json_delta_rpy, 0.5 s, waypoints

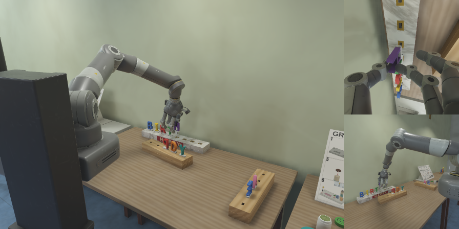R 794 -10 129, 27 18 -95, -94 25 -22, 6, tips 0 -33 176, 30 39 178, 0 -4 170, -30 38 178. Camera -528 -602 680, 86 39 -32, 41 -91 -2

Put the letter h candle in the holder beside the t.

{"arm": {"position": {"x": 4.5, "y": -0.3, "z": -13.2}, "rotation": {"roll": 0.1, "pitch": -0.8, "yaw": -0.2}, "grip": 0.00, "thumb": {"thumb_x": 0.0, "thumb_y": 12.1, "thumb_z": -2.9}, "index": {"index_x": 0.0, "index_y": 0.7, "index_z": 0.4}, "middle": {"middle_x": 0.0, "middle_y": -11.7, "middle_z": -7.1}, "ring": {"ring_x": 0.0, "ring_y": 0.4, "ring_z": 0.4}}}
